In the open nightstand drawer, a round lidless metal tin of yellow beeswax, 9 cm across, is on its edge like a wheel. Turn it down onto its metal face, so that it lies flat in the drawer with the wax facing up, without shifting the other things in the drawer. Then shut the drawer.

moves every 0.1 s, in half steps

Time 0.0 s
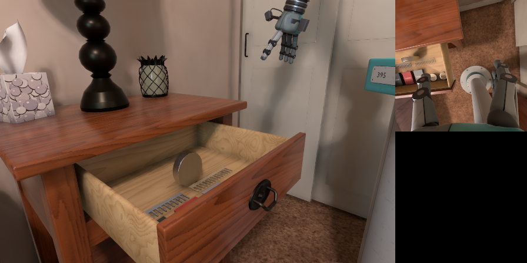C518 R562497434474595518576508565106t500436622i519562623m500562623r481562623

hold
Ri500502499r500502499
Ri500509496r500509496
Ri500512494r500512494
Ri500520488r500520488
hold
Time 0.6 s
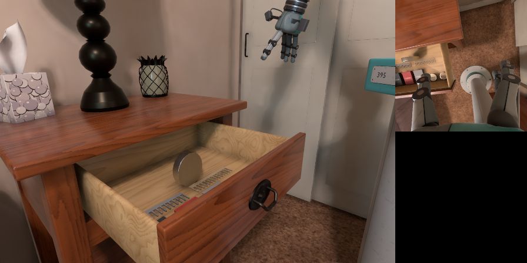C518 R562497434474595518576508565106t500436622i519574618m500562623r481574618

Ri500513491r500513491
hold
hold
R497502500
R486508500501500499500i500502498r500502498
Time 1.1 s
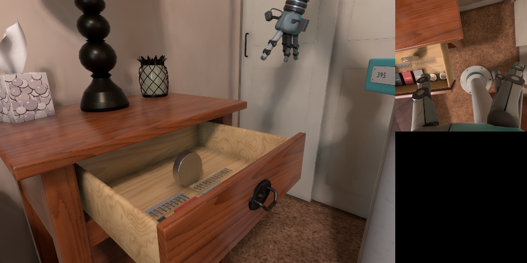C518 R562497434474595518576508565106t500436622i519585610m500562623r481585610

R472516499506500497500
R446532495511500498500
R424546492514500498500
R410552483516500499500
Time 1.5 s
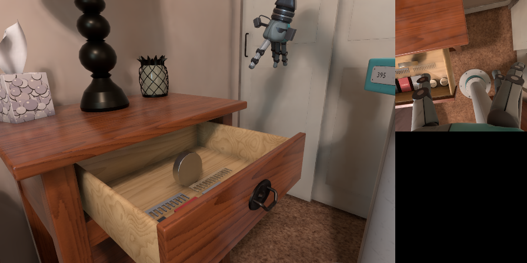C518 R551504433476594525576502565106t500436622i519584610m500562623r481584610

R407554474517500501500
R411554463518500502500
R415552456520500506500
R418552448518498508500
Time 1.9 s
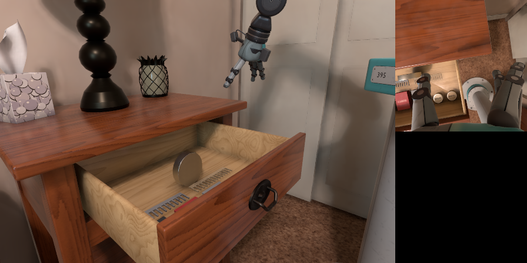C518 R534514427475590535576495565106t500436622i519584610m500562623r481584610

R423552441518496510500
R429552433517496512500
R433550426515494513500
R440548422517494515500
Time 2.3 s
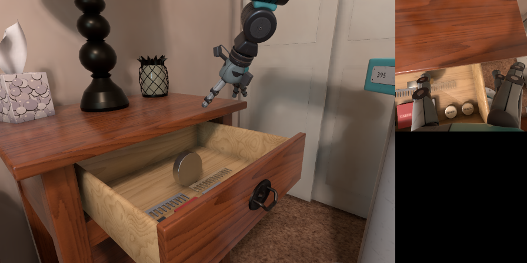C518 R516526412467582546574493566106t500436622i519584610m500562623r481584610

R446548419515494516500
R453548412514492517500
R459546410512492519500
R468544407509490519500
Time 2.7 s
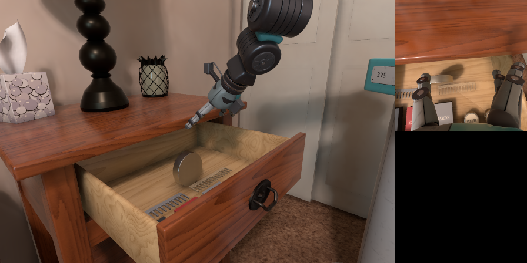C518 R505536393455572552572495569106t500436622i519585610m500562623r481585610

R474540414508490517500
R484528436505492514500
R490518457504496510500
R496508479
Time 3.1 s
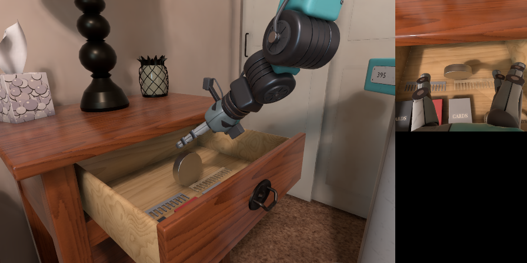C518 R501543379445565552568499573106t500436622i519585610m500562623r481585610

hold
hold
R497510503497498500500i500502498r500502498
R493520504t500502500m500499500
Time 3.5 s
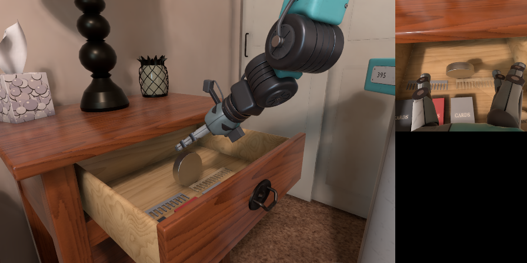C518 R501544378444565552568500573106t500436622i519585610m500562623r481585610

R487538509496500496500t500503501i500501499m500495502r500501499
R483554511493500493500t500501500m500499500
R480560513493498493500t500501500m500498500
R480558513495498494500t500504502i500501499m500494502r500501499
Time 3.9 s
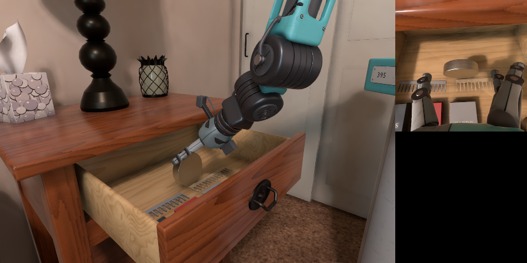C518 R497554380446569549568500574106t500438622i519584610m500560624r481584610

R480548513496500496500t500502499i500502498m500499499r500502498
R483538514t500504499m500497499
R487528512
R490520510t500499500m500500499
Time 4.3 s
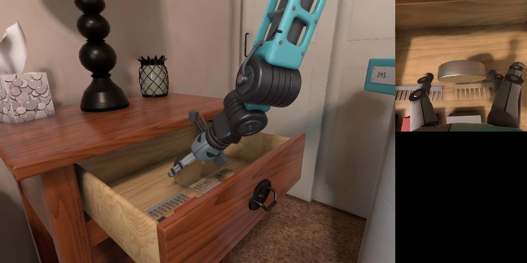C518 R494563383448571548568500574099t500442622i519584611m500556624r481584611

R493510507t500504501i500501499m500493501r500501499
Rt500500501i500502498m500499500r500502498
R500500500t500505501m500494502
Rt500500499i500503497m500501499r500503497
Rt500503499m500497499
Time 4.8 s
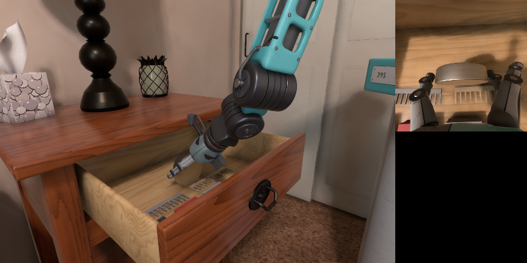C518 R493564384448571548567500574093t500444623i519583611m500552624r481583611

Rt500506499
Rm500497499
Rt500504500m500495500
Rt500499500m500498500
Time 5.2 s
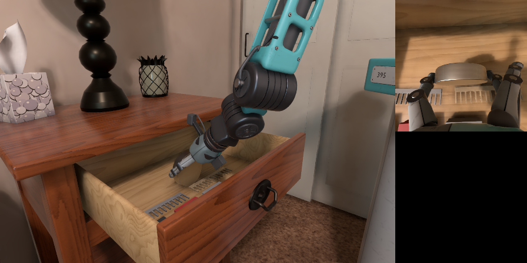C518 R493564384448571548567500574086t500449622i519583611m500549623r481583611

Rt500502501i500502498m500493501r500502498
Rt500507501i500499500m500487501r500499500
Rt500510501i500497503m500485501r500497503
Ri500496503m500487501r500496503
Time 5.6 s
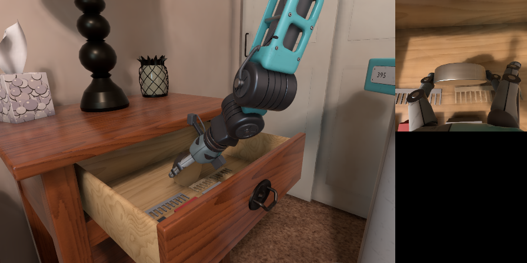C518 R493564383448571548567500574083t500449622i519580614m500547623r481580614

Rt500511501i500496503m500484501r500496503
Ri500496503m500484500r500496503
Ri500496503r500496503
hold
R497494503503500503500
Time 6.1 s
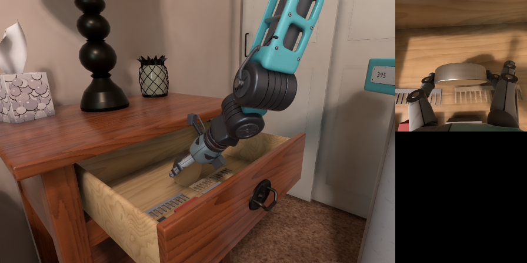C518 R493564383448571548567500574083t500449622i519575617m500547623r481575617

R491490508505500506500
R478492518511500512500
R468498530516500518500
R465502533518500519500
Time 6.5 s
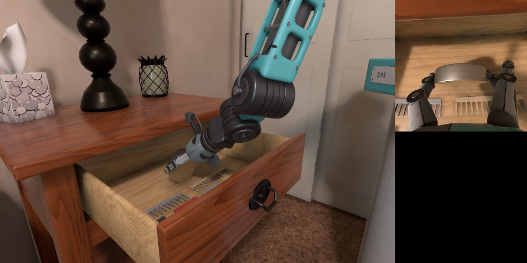C518 R488563387442562553567500574083t500449622i519574618m500547623r481574618

R466502531516502518500
R475504523512502513500
R487508512508500509500
R500508500503500503500
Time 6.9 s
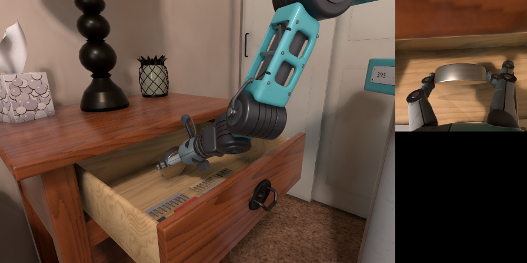C518 R483564393437551559568500573083t500449622i519574618m500547623r481574618

R510506490499500499500
R516508485495500494500
R518510484493500493500
R519512485492500491500
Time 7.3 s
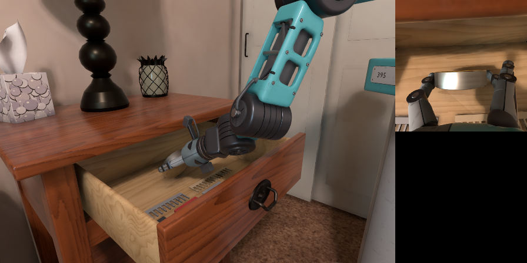C518 R486565390439554558568500573083t500449622i519574618m500547623r481574618

R516514485490500490500
R512516489489500488500
R507518496490500490500
R500520503492500491500
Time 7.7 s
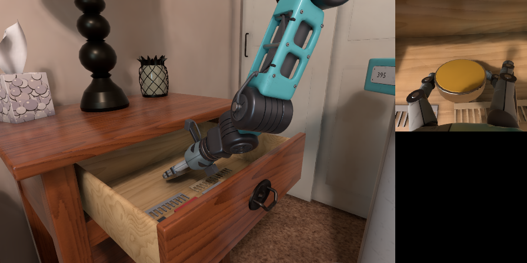C518 R488568388443562554568500573083t500449622i519574618m500547623r481574618

R496520504492500491500
R496518504493500493500
R497514503495500494500
R499510501496500496500
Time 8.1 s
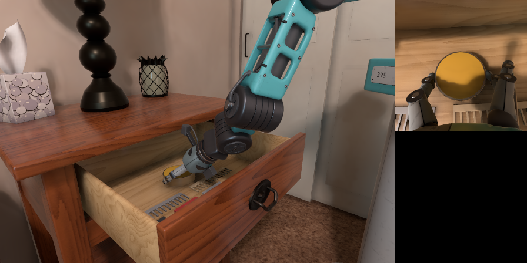C518 R487572388446567551568500573083t500449622i519574618m500547623r481574618

hold
R500500500
hold
Rt500508501m500488501r500501499
Rt500503500m500496500r500501500
R500498500t500499500m500501500
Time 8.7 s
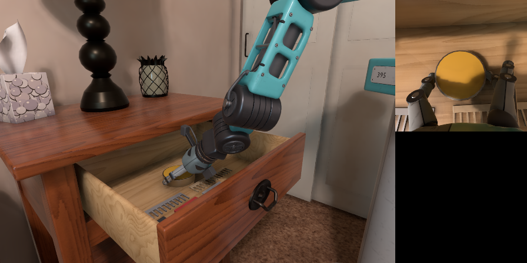C518 R487572389447568550568500573083t500449622i519574618m500547623r481574618

hold
R500496500t500499500m500501500
Rt500499500m500501500r500500501
R500494500t500497500m500503500
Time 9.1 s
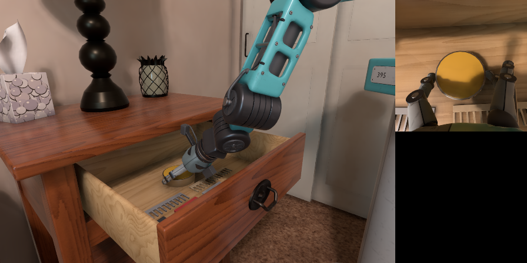C518 R487572389447568550568500573087t500447622i519574618m500549623r481575617

R507488493t500494500i500504497m500507500r500503498
R516476485501498499500t500492500i500505496m500510500r500505496
R529454473504496499500t500493501i500509493m500511500r500508494
R542436463506494497500i500509493m500508500r500506496
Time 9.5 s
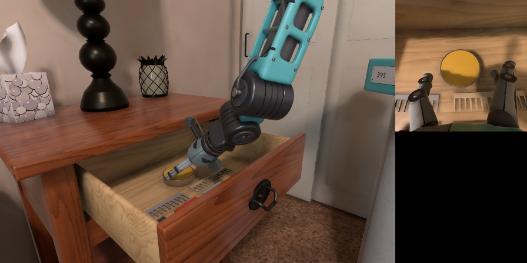C518 R492564384446568550567498575106t500439622i519577616m500560623r481578616

R552426456510490493500t500496500i500507494r500505496
R557422455513488491500r500507494
R559420455516486491500t500498499i500503497r500505496
R559422455516484491500r500505496
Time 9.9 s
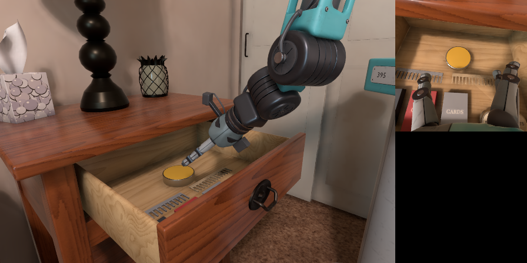C518 R505547375445566551558486580106t500437622i519580614m500563623r481584610

R562428453517484489500
R565438450516486488500
R573458440515488489500
R577478436513488493500
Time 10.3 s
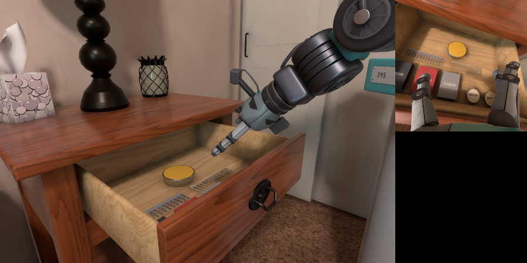C518 R520536363444564553548473584106t500436622i519580614m500563623r481586609

R580488430513488493500
R580490430512490492500
R582490429512490492500
R579496435512490492500
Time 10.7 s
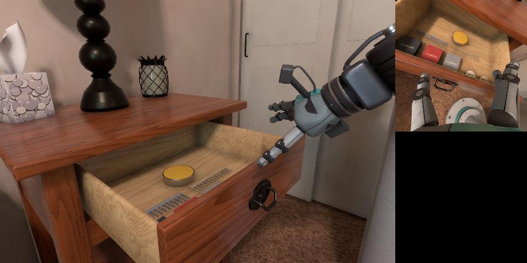C518 R537534348443563553539464585106t500436622i519580614m500563623r481586609

R564524448510490493500
R545560463509492495500
R523588481506494495500
R507602496504496496500
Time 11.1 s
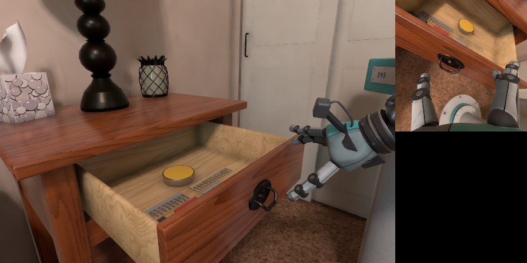C518 R546548342443562554533457584106t500436622i519580614m500563623r481586609

R497604506
R494594508501498499500
R490570510
R490544510500498500500
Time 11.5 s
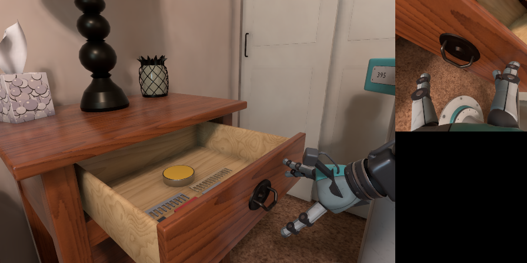C518 R544565343443561554532456584106t500436622i519580614m500563623r481586609

R494520505
hold
hold
R494498505
R488500511
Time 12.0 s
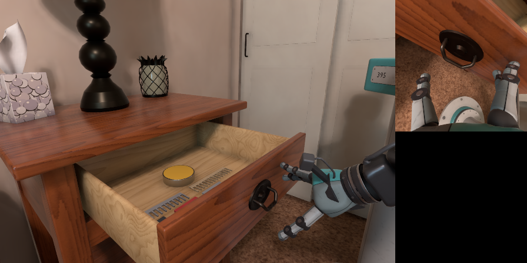C518 R543567344442561554531456584106t500436622i519580614m500563623r481586609

R482500516
R475498520499502501500i500505496
R459496535498504504500i500505496
R448496546496502507500
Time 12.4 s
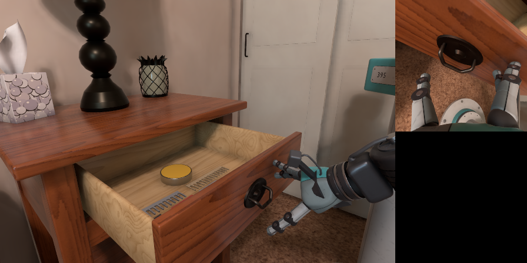C518 R539567348443560555535457583106t500436622i519582612m500563623r481586609

R437496556494502505500i500505496
R429494561493504507500i500504496
R424494565494506508500i500504496
R426494567493504510500i500504496
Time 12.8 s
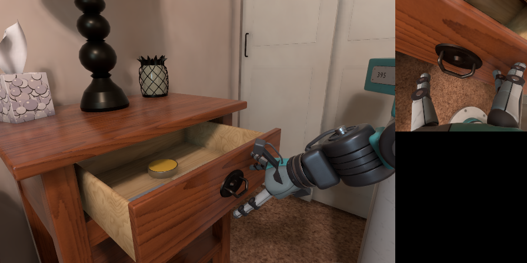C518 R525566359442558557543462582106t500436622i519585609m500563623r481586609

R426494567491502508500i500504496
R426492567491502508500i500504495
R426492567491504508500i500503496
R423492567493504510500
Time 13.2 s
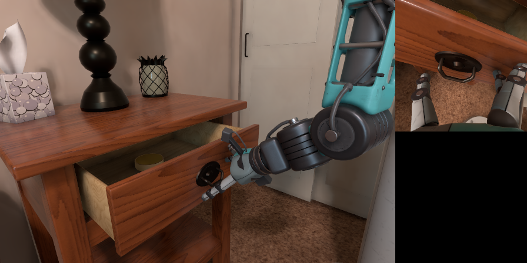C518 R510564371441556558550470581106t500436622i519588607m500563623r481586609

R423494567494502508500
R424492565494502508500i500502497m500499501
R426492564493502510500i500502497
R429490561493502510500i500502497
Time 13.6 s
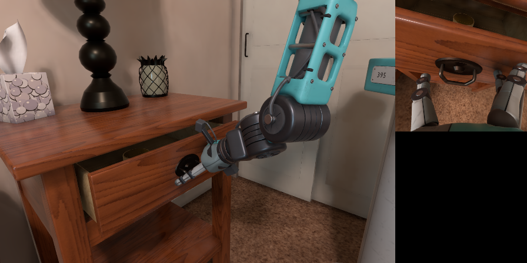C518 R497563382440555558556477579106t500436622i519587607m500564622r481586609

R440492553494500505500i500501497
R452492542496498504500i500501497m500497502
R465494533497498503500i500501497m500496502
R475494523i500501497
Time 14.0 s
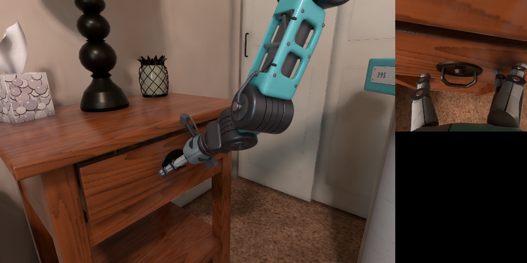C518 R486562391440555558560483578106t500436622i519587608m500565623r481586609

Ri500502496m500495502
Ri500504495
Ri500504494m500495501
Ri500505493
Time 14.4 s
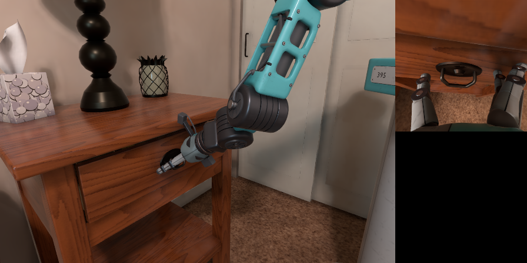C518 R485562392440555558561483578106t500436622i519587608m500564623r481586609

R491498505i500504494
R490498507i500502497m500494502
R488496511i500501500
R487496512m500493503
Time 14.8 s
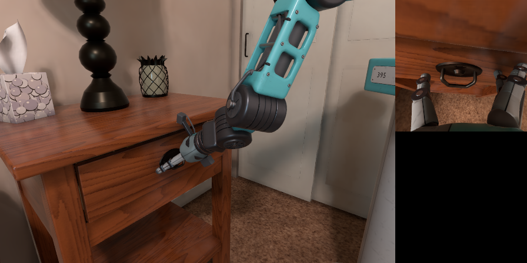C518 R484562393440555558561483578106t500436622i519588607m500564622r481586609

R487496512i500499500m500493503
R485498511500494500500i500499501m500492503
R485498511
R487498512i500499501m500491504
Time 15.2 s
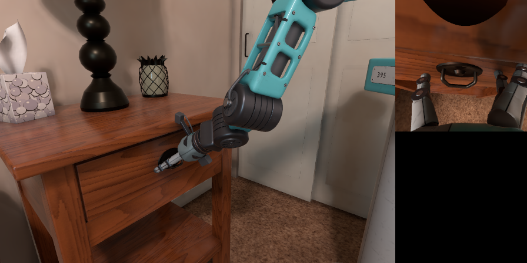C518 R483562394440555558561484578106t500436622i519588607m500565622r481586609

R487498512
R500500500500498500500i500498502m500490504
R500498500500496500500m500489504
R500500500i500499501
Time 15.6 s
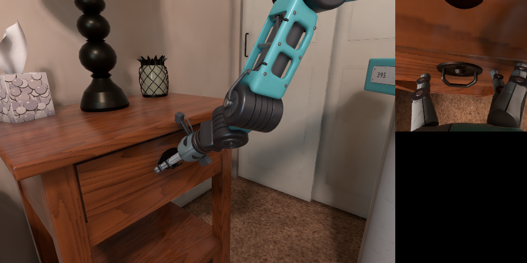C518 R483562393441555559562484577106t500436622i519586608m500559624r481586609

Rm500499500
R497500503m500501500
Ri500501499
R500498500500494500500m500502500
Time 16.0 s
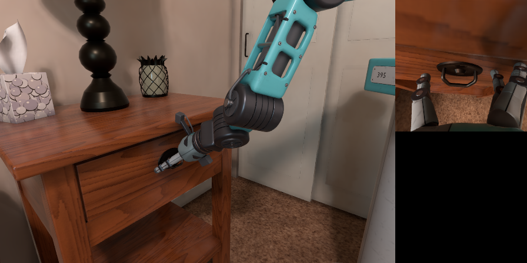C518 R483562393440555558561484578106t500436622i519586609m500559624r481586609

R512496492
R528494477m500503499
R545488455
R560482441
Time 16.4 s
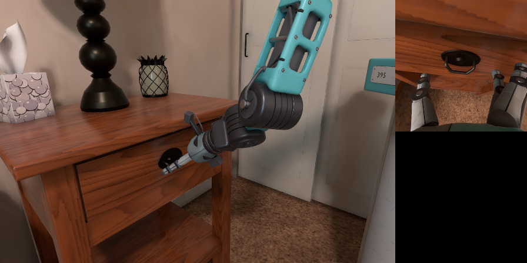C518 R491560386439555557559484579106t500436622i519586608m500562624r481586609

R563474441503500500500
R555470448
R539476463
R525484477
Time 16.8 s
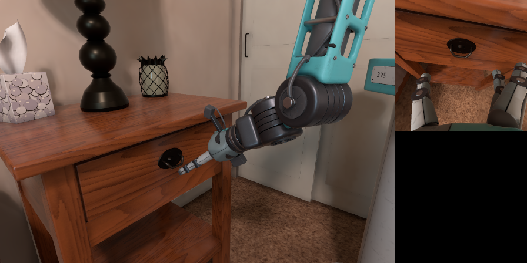C518 R501555377439554557559483579106t500436622i519586608m500563624r481586609

R512494489
hold
hold
hold
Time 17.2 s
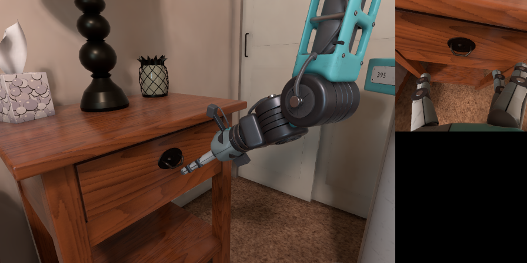C518 R502554376439554557559483579106t500436622i519586608m500563624r481586609

hold
hold
hold
hold
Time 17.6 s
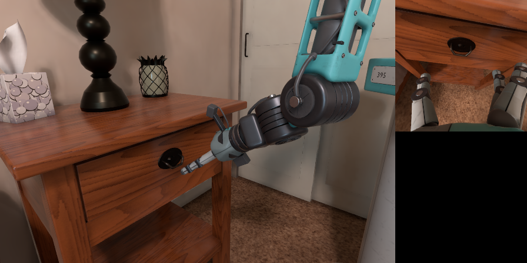C518 R502554376439554557559483579106t500436622i519586608m500563624r481586609

hold
hold
hold
hold
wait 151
done
